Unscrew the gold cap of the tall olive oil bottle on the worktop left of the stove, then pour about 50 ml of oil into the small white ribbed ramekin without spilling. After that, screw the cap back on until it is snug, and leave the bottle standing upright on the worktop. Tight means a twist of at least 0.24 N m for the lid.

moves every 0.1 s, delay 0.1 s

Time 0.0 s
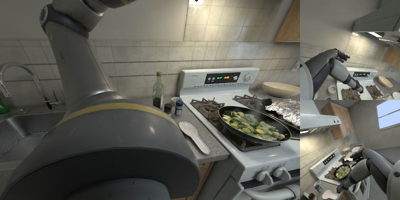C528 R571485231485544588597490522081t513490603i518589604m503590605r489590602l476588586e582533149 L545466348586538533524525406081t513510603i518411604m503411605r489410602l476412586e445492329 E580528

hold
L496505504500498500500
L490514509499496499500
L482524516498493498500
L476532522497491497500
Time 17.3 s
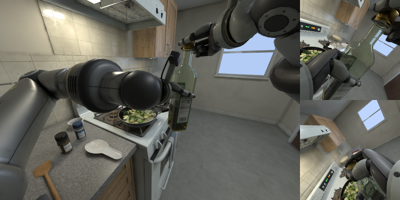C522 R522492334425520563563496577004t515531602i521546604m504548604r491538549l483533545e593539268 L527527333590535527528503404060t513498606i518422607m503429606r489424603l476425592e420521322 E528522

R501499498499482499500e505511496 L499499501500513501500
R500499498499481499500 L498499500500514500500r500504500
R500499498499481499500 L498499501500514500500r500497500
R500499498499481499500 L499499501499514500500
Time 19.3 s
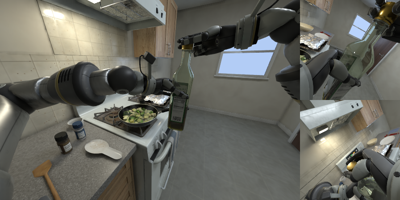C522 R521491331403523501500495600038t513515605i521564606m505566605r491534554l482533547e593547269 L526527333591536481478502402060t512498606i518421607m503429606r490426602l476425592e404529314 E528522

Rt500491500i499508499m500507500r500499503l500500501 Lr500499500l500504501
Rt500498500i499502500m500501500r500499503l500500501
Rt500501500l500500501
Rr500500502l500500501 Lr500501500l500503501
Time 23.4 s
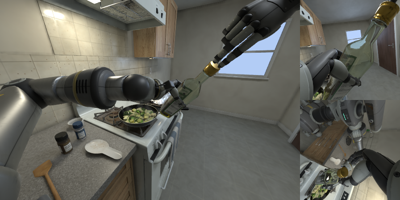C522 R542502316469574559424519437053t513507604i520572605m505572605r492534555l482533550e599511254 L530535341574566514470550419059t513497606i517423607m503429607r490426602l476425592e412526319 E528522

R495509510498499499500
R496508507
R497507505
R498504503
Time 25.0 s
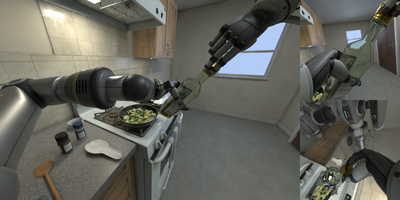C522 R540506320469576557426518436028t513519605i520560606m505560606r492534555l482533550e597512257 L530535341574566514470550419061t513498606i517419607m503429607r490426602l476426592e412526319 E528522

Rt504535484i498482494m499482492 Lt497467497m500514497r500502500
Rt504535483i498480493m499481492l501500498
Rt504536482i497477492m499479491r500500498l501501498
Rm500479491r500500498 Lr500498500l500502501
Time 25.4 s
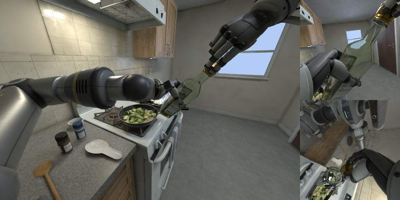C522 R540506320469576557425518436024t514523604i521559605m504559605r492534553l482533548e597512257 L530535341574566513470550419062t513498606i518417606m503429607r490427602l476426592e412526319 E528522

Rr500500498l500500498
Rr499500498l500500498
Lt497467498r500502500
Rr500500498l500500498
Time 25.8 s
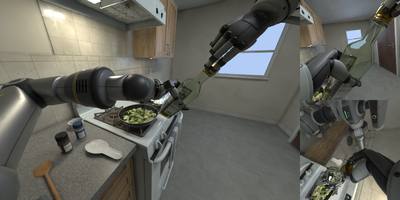C522 R540506320469576557426518436024t513522604i519559605m504559605r492534550l482533545e597512257 L530535341574566513470550419062t513498606i518417606m503430607r490425602l476426592e412526319 E528522

hold
R500499499 Lm500512497r500498500
Rt503536481r500501499l500501499
hold
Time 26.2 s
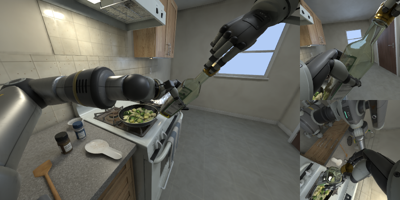C522 R540506320469576557426518436024t513522604i519559605m504559605r492534548l482534544e597512257 L530535341574566513470550419062t513499606i518417606m503430607r490425602l476426592e412526319 E528522

Lr500502500l501501500
Lr500504500
Rt502536482r499501499l500501499
R500499499502495496500 Lr500498500
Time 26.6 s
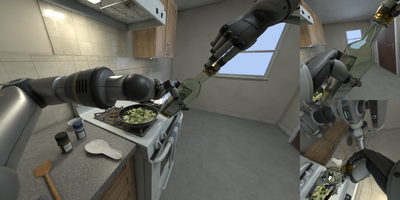C522 R540506320469576557426518436024t513522604i519559605m504559605r492535548l482535543e597512257 L530535341574566513470550419062t513499606i518417606m503430607r490427602l477426592e412526319 E528522

R501499500506486489500
R500499500510475482500
R499499500513466475500e476476507 Lr500501500
R499499499516461470500e475461497
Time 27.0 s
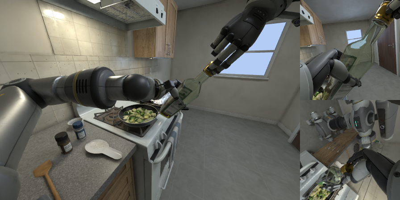C522 R540506320469576557457542420024t512522604i519559605m504559605r491536547l482535542e590506260 L530535341573567513470550419062t513499606i518417606m503430607r490425602l476426592e412525319 E528522

R499498499517459469500e477454484
R500498498517458469500e480456478 Lr500499500e500498499
R501499498517459469500e486465477
R501500500516459469500t503535483i498478493
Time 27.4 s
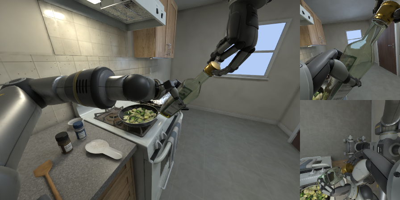C522 R540506320469576557531565430024t511522604i519559605m504559605r491536547l482535542e583489253 L530535341573566513470550419062t513499606i518417606m503430607r490426602l476426592e412525319 E528522

R501499500516458469500 Lr500501500
R500499499516458469500
R500498498517459469500t505534484i498480493m501480492e512494480
R500498499517459470500t505533485m501481492 Lm501512498r500499500
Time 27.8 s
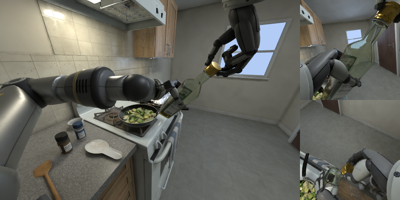C522 R540506320469576557586548483024t510522604i519558605m505559605r491536547l482535542e585486246 L530535341573567514470550419062t513499606i518417606m503430607r490426602l476426592e412525319 E528522

R500499499516458470500t506532486i499482494e522507484
R501499500516458469500t506531487m499482493
R501499500517459469500i498483494 Lr500501500l500501500
R500499499517459470500t506530488i497485495m498483493
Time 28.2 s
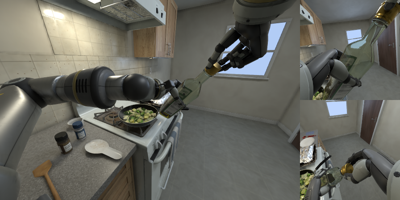C522 R540505320469577556589502546024t509521604i521557605m507559605r491536547l482535542e595490239 L530535341573567513470549418062t513499606i518417606m503430607r490425602l476426592e412525318 E528522

R500499499517459470500t506529489m498484494
R501499500516459469500t506528489i497487495m499485494 Lm501512497r500499500
R501500500516458469500i497487496e528528479
R501499500516459471500t505527490m500487495
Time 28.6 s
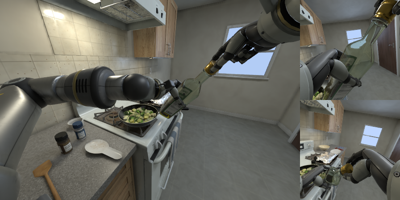C522 R540505320470577556538456581025t511521604i521557605m506558605r491536547l481535542e608500231 L530535341573567513470550419062t513499606i518417606m504430607r490426602l476427592e412525318 E528522

R501499499515462473500t506531487i497485495m499485494 Lr500501500
R501499500514466475500t506533486i497484494m499484493
R500499501512470479500t505533486
R501499501510474483500i498483494e506511497 Lm500512497r500499500
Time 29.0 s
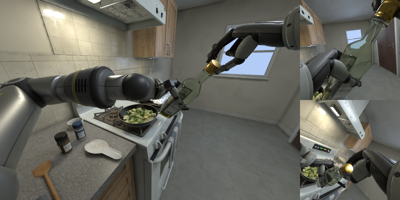C522 R540505319470577556476437574025t513521604i520558605m505558605r491536547l481535542e614509226 L530535341573567513470550419062t513499606i518418606m504430607r490426602l476427592e412525318 E528522

R501499501508480487500t504535484i498481494m499483493
R501498500506486491500t504536483
R501496498502492495500 Lr500501500
R502494496t503533485i497483494m500485493
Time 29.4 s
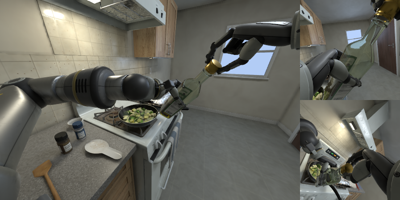C522 R541504319469577557451436560024t514521604i521558605m505558605r491536547l481535542e615512226 L530535341573567513470550419062t513499606i518418606m504430607r490425602l476427592e412525318 E528522

R503492494500500500500
R504491493t503532486 Lr500499500
R503491494
R502493495
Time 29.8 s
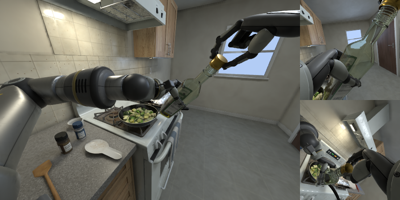C522 R542501317469577557451436560025t513521604i520558605m505558605r491536547l481535542e616512225 L530535341574566513470550419062t512499606i518418606m504430607r490426602l476426592e412525319 E528522

Rt504534485i497482494m500483493 Lr500501500l500502501
hold
hold
Lr500499500
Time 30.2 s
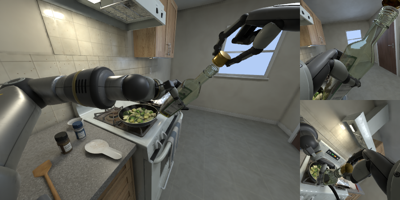C522 R542500316469577557451436560025t513521604i520558605m506558605r491536547l482535542e616512224 L530535341574566513469550419062t511499606i518418606m504430607r490426602l476425592e412525318 E528522

hold
hold
Lt500467498i500514502m500513497r500501500
hold
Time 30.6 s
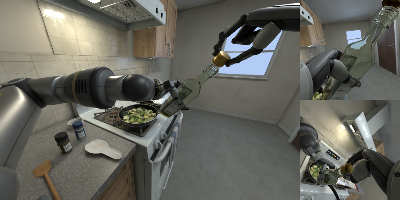C522 R542500316469577557451436560025t513521604i520558605m506558605r491536547l481535542e616512224 L530535341574566513470550419062t511499606i518418607m504430607r490425602l476425592e412525318 E528522

hold
L499499500r500499500
L493503504501498501500
L485507509500496502500
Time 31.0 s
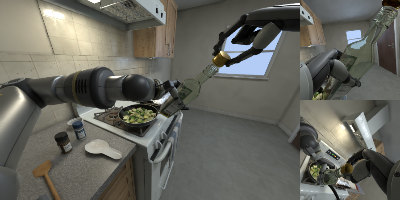C522 R542500316469577557451436560025t513521604i520558605m506558605r491536547l481535542e616512224 L529536342573567514470550419060t512498606i518421607m503430607r490426602l476426592e411526318 E528522

L472505511500494504500t501466498r500501500
L460500511501492505500
L448496512502489505500
L442496513502488506500
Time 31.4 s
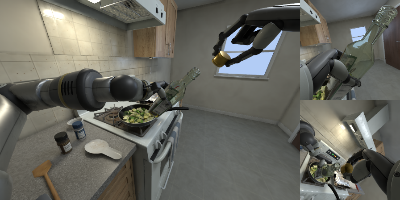C522 R542500316469577557451436560025t513521604i520558605m506558605r491536547l481535542e616512224 L513537347567570523477549416060t513498606i518421607m503430607r490426602l476426592e400530311 E528522

L439497513501488506500r500498500
L440497513500489506500
L440497513500490506500
L440497514500490505500r500504500
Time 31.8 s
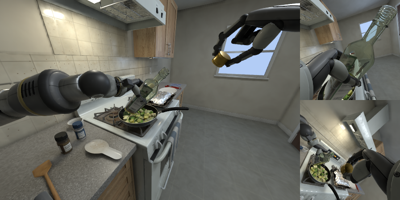C522 R542500316469577556451436560025t513521604i520558605m506558605r491536547l481535542e616512224 L487537353557575533488548413060t513498606i518421607m504430607r490425602l476426592e386538296 E528522

L439498513500489505500
L439499513499489506500e482520470
Re499497498 L440498512499489506500i500511501r500497500e487521473
L440499512499490505500
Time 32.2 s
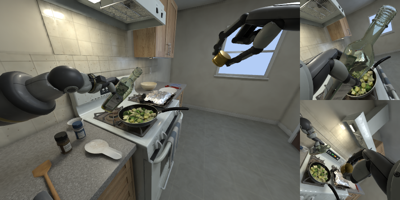C522 R542500316469577556451436560025t513521604i520558605m506558605r491536547l482535542e616511224 L461537358546579540499546411060t513498606i517422607m504430607r490427602l476426592e378546282 E528522

L439499512499490505500
L439501511498489506500m500515497r500503500
L440501512498489506500r500506500e495511483
L440501511498489505500r500504500e497511486
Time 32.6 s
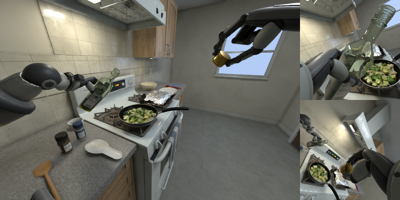C522 R542500316469577556451436560025t513521604i520558605m506558605r491536547l481535542e616511224 L434538364534583544509544411059t514498606i517423607m503429607r490427602l476426592e375552273 E528522

L439501510498488505500r500497500e498510489
R500500499 L440503509497488505500
L441504509497488505500
L440505509496487505500t498467498r500504500
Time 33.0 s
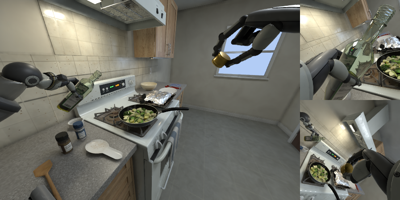C522 R542501317469577556451436560025t513521604i520558605m506558605r491536547l481535542e616511224 L408540368522586545522541411059t514497606i517423607m504429607r490424602l476426592e374555268 E528522

L439505508496486505500e499498497
L440507507495486505500e500499500
L441509506495485505500r500497500e500498501
Rt503533485i498482494 L442511505494484505500e500496503
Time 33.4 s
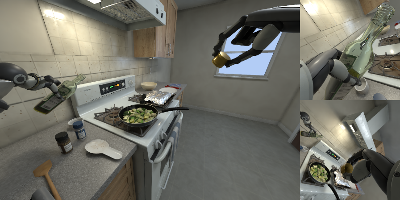C522 R542500316469577556451436560025t513521604i520558605m506558605r491536547l482535542e616511224 L382544371508591542538536415059t514497606i517423607m504429607r489426602l476426592e374555267 E528522

L442514504493482505500r500499500l501503501e500493504
L444517502492481504500t497467497r500506500e501494508
L451522500491480503500e501493508
L460525499491479503500m500516496r500501500e501492508
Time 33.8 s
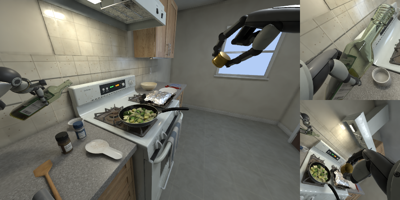C522 R542501317469577556451436560025t512521604i520558605m506558605r491536547l482535542e616511224 L358553372494595531559528424059t514497606i517423607m504429607r489427603l477426592e374553269 E528522

L471527495490479502500i502510501r500497500e501492507
L480529492490479501500e502495509
L491532491490478500500r500502500l500503501
Rt504532486i498483494m498483493 L500535491490479500500r500505500
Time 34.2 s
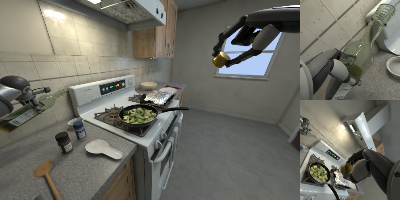C522 R542501316469577556451436560025t512521604i520558605m506558605r491536547l482535542e616511224 L348566368487598514580519443058t513497606i518424607m504429607r489425603l477426592e375550272 E528522

L508533490492481499500
L511531489493483498500r500500499
L513526491493486498500r500498500
L512521493494489498500
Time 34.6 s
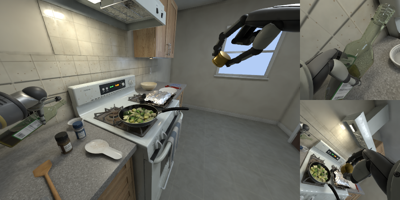C522 R542500316469577557451436560024t512521604i521557605m504558605r491536547l481535542e616511224 L351580364488599501592512463058t513497606i518424607m504429607r489426602l477426592e376549275 E528522

L509516494496492499500
L507510495497494499500r500505500
L504504497
hold
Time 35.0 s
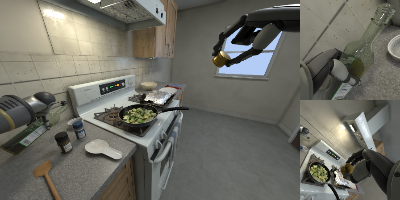C522 R542500316469577557451436560024t512521604i521557605m504558605r491536547l482535542e616511224 L354586362490599496595509471058t514497606i518424607m504429607r489426602l477426592e376548277 E528522

L500498500498500500500t496467497r500498500
hold
hold
L503502500496500501500t497468497r500504500
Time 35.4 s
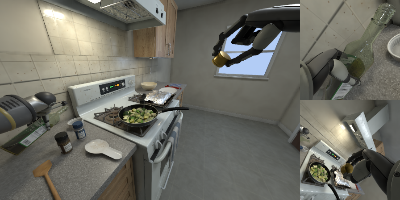C522 R542500316469577557451436560024t512521604i521557605m504558605r491536547l481535542e616511224 L354586362490599495595508471058t513497606i518424607m504428607r489425602l477425592e376548277 E528522

L505506500492500502500
L504509500490501503500
L501509499489501504500r500499500l500504501
L500508498489500504500
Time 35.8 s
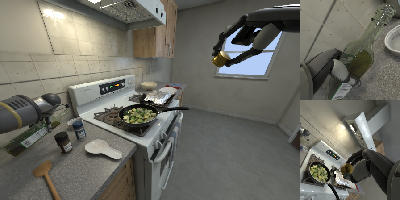C522 R542500316469577556451436560024t512521604i521557605m504558605r491536547l481535542e616511224 L355590362486598483595508470058t513497606i518424607m504428607r489426602l477425592e378546282 E528522

L500505498490500504500
L500498499490500504500r501503500l500503501
L500491500491500504500
Rt505532486m501484493 L501489501493500503500
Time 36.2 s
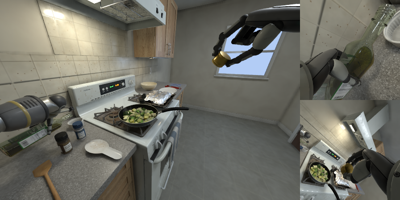C522 R542500316469577557451436560024t512521604i521557605m504558605r491536547l482535542e616511224 L355590361481594470595509469058t513497606i518424607m504428607r490426602l477425592e380545287 E528522

L501491500494500502500r500501500l500504501
L501492500495500502500
L501493500496500501500
hold
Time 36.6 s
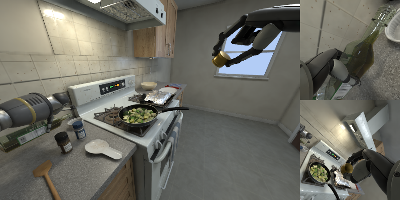C522 R542500316469577557451436560024t513521604i521557605m506558605r491536547l482535542e616511224 L355587361479591463594509468058t513497606i518424607m504428607r490426602l477425592e381544289 E528522

hold
hold
Rt505531487i496483494
hold
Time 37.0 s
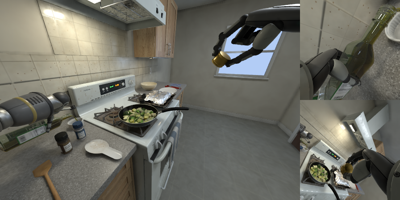C522 R542500316469577557451436560024t513521604i521557605m506558605r491536547l482535542e616511224 L355587361479591463594508468058t513497606i518424607m504428607r490426602l477425592e382544289 E528522

hold
L500498500
Rt504533486i498482494
hold
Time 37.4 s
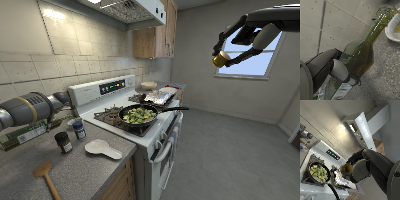C522 R542500316469577556451436560025t514521604i520558605m506558605r491536547l481535542e616511224 L355587361479591463594508468058t513497606i518424607m504428607r490426602l477425592e382544289 E528522

hold
L500497501499500501500
L500496501
L500496501499500501500
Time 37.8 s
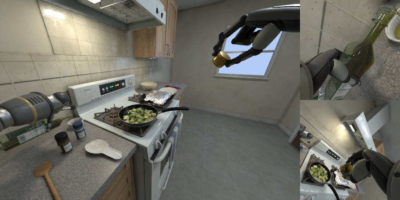C522 R542500316469577556451436560024t514521604i521558605m506558605r491536547l481535542e616511224 L355587361479590462594509468058t513497606i518424607m504428607r490426602l477425592e382544290 E528522

hold
hold
hold
Rt503532487m499485494
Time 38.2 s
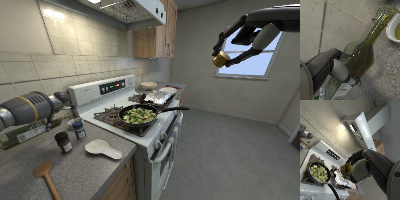C522 R542500316469577557451436560024t514521604i521558605m506558605r491536547l482535542e616511224 L355586361478590462594509468058t513497606i518424607m504428607r490426602l477425592e382544290 E528522

hold
hold
hold
hold
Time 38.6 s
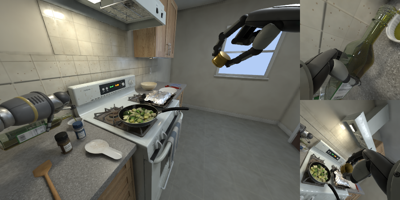C522 R542500316469577557451436560025t513521604i521557605m506558605r491536547l482535542e616511224 L355586361478590462594509468058t513497606i518424607m504428607r490426602l477425592e382544290 E528522

hold
L501499499
L501499499500499500500t498467497i500509501l500503501
L501498499
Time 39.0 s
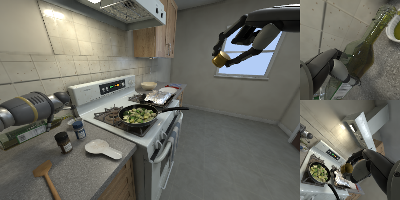C522 R542500316469577557451436560025t513521604i521557605m506558605r491536547l482535542e616511224 L355587361479590462594509468058t513497606i518424607m504428607r490426602l477425592e382544290 E528522

hold
hold
L501499500
L501505499504500498500
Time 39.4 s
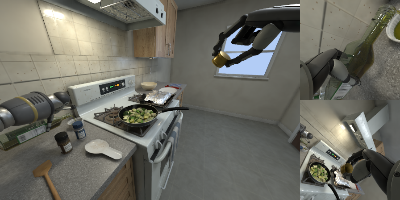C522 R542500316469577557451436560025t513521604i521557605m506558605r491536547l481535542e616511224 L355586361479590462595509469058t513497606i518424607m504428607r490426602l477425592e382544290 E528522

L500510499509500496500
L499510499511500496500
L500507499511500496500
L501501500509500497500
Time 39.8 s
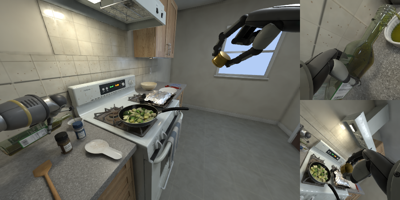C522 R542500316469577557451436560025t513521604i521557605m506558605r491536547l481535542e616511224 L355591361484596476595508470058t513497606i518424607m504428607r490426602l477425592e379545285 E528522

L500495500507500498500e495505490
L501494500e497504495
L501496500e498502498
Le500500500
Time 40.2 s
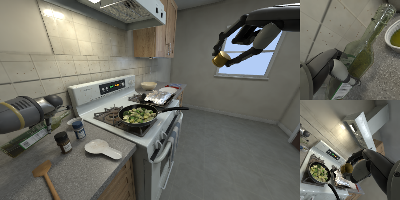C522 R542500316469577557451436560025t513521604i521557605m506558605r491536547l482535542e616511224 L355590361486597482595508470058t513497606i518424607m504428607r490426602l477425592e378547282 E528522

hold
L500499500
hold
hold
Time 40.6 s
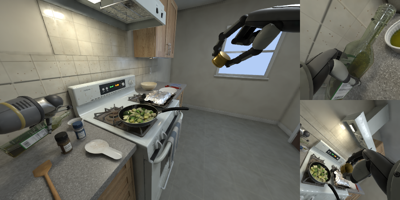C522 R542500316469577556451436560025t513521604i521557605m506558605r491536547l482535542e616511224 L355590361486597482595508471058t513497606i518424607m504428607r490426602l477425592e378547282 E528522

hold
hold
hold
hold
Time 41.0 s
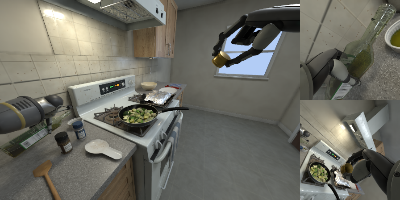C522 R542500316469577556451436560025t513521604i521557605m506558605r491536547l481535542e616511224 L355590361486597482595508471058t513497606i518424607m504428607r490426602l477425592e378547282 E528522

hold
hold
hold
hold
